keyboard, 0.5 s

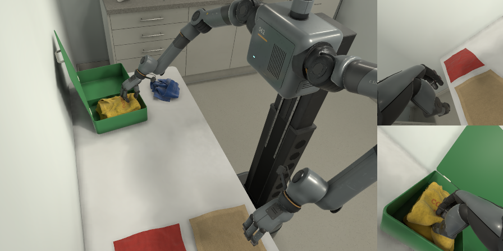R -264 1015 1221, -5 100 -3, -90 -6 -43, 21, tips 17 28 124, 25 65 124, 6 65 125, -14 65 121. L 254 835 408, 1 100 0, 89 -1 46, 46, tips 17 -15 124, 26 -78 125, 6 -78 125, -15 -78 121. Base. Camera 1106, 4 70 71, 100 -5 0

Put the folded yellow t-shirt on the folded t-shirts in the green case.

R> d4 r6 w2 i1 l2 z15 thumb 0 -6 0 index 1 6 0 middle 0 6 0 ring 0 5 0
